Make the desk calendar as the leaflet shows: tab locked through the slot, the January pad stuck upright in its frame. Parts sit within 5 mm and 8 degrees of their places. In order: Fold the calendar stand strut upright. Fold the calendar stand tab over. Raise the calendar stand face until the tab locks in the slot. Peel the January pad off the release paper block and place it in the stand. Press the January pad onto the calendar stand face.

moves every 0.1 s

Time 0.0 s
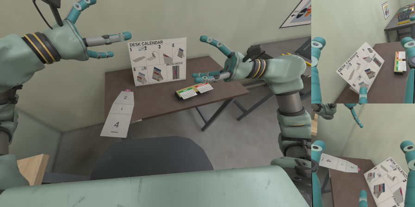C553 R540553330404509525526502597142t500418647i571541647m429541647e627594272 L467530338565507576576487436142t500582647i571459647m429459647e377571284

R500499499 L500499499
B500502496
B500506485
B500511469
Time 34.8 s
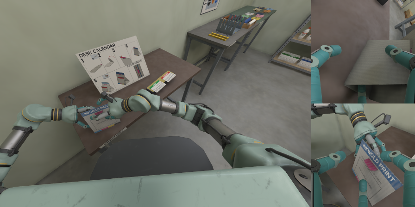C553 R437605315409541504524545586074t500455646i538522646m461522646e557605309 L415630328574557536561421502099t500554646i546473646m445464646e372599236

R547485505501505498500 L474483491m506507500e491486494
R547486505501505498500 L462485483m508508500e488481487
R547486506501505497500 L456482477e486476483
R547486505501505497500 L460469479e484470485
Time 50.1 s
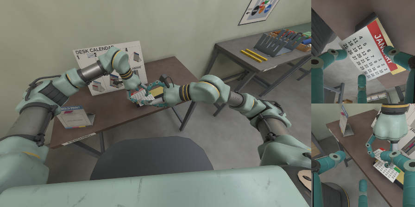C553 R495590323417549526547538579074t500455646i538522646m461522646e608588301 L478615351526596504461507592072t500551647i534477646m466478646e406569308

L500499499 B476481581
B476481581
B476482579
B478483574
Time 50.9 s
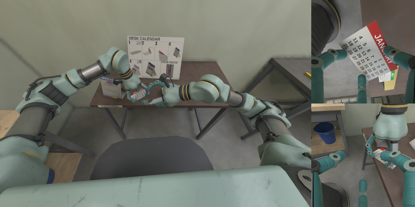C553 R495590324417549526548538579074t500455646i538522646m461522646e608588301 L478615351526596504461507592072t500551647i534477646m466478646e406570309

B494496517
hold
hold
hold
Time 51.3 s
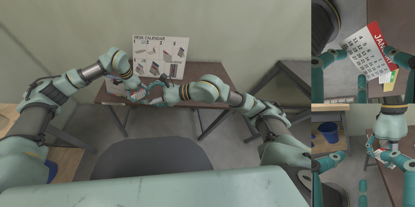C553 R495590324417549526548538579074t500455646i538522646m461522646e608588301 L478615351526596504461507592072t500551647i534477646m466478646e406570309

Rt500503500i496498500m504498500 L499499498503504496500 B500500501
Rt500512498i485491497m515491497 L498498496507509492500
Rt500504499i495497499m506497499 L495498495513514486500
Rt500514497i484490495m517490495 L492498496518517483500
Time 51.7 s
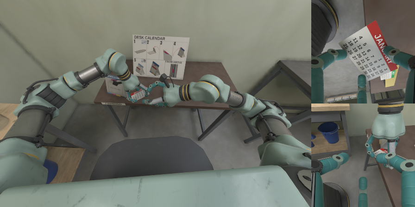C553 R495590324417549526547538579054t500463645i529517645m470517645e608588301 L478615351534594507469504595072t500551647i534477646m466478646e402572305

Rt500495502i507504502m494504502 L489500497522517482500
Rt500495502m493504502 L486500499525516482500
L482501501528514484500
R499500501 L477503503530512486500
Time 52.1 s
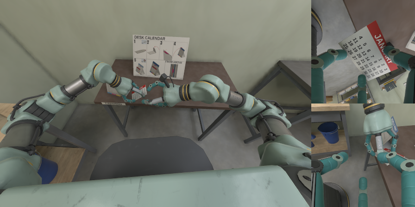C553 R495590324417549526547538579062t500460647i533519647m467519646e608588301 L475615351552583520485486598072t500551647i534477646m466478646e391582293

R494508510 L471506505532508489500
R488517522501500499500 L465509508533505492500
R480530536501500498500 L459513510534501497500
R475538547502501497500 L455516512535498501500
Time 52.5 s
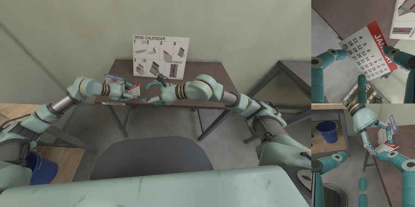C553 R492595330417550526548537580067t500458647i536521647m464521647e605590302 L465617354564563544490450586072t500551647i534477646m467478646e381591276

R472544553502501496500 L452519512534495506500
R471545556502501496500 L450521512532494509500
R471545556502501496500 L449522511529492513500
R472545556502501496500 L449523510526491516500
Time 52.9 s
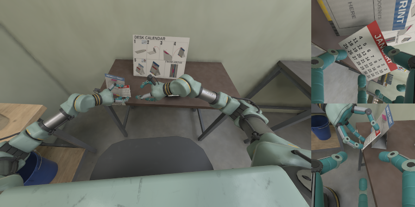C553 R483610348420553527550534580067t500458647i536521647m464521647e594594307 L448624359556547568491421561072t500551647i534477646m467478646e376596261

R472545556503501497500 L449524507523490519500
R471544555503501497500 L451523507521490521500
R468538550502501497500 L458521511517491520500e518532479
R465530543 L469517517514492517500e525535489
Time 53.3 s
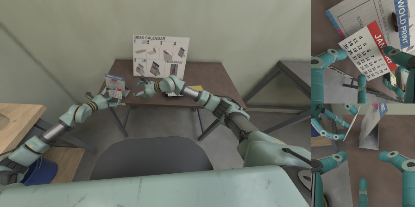C553 R473625366422555529551530580067t500458647i536521647m464521647e579597311 L431632363539539584505408540072t500551647i534477646m467478646e377604250

R466518530501501499500 L484511520509494511500e527530502
R471509519 L495505519e523522510
R482502508 L502500513e515512511
R491499503 Le509506508
